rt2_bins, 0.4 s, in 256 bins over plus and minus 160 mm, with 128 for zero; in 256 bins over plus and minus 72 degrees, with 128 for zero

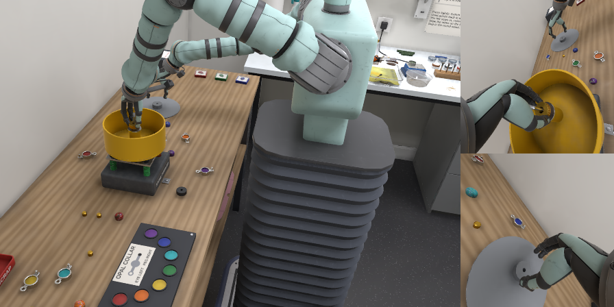R 572 -329 56, 0 0 -100, 98 18 0, 50, tips 13 8 105, 18 71 106, 3 70 105. L 497 94 190, -9 7 -99, -75 65 12, 22, tips 13 -22 104, 18 -57 105, 3 -55 105. Base. Camera 99 1081 822, 10 -82 -57, -98 -17 7

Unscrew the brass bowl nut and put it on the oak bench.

0 128 128 128 128 128 128 96 128 128 128 128 128 128 128 128 128 130 128 128 128 128 173 233 128 128 128 128 128 128 128 128 128 128 128 128
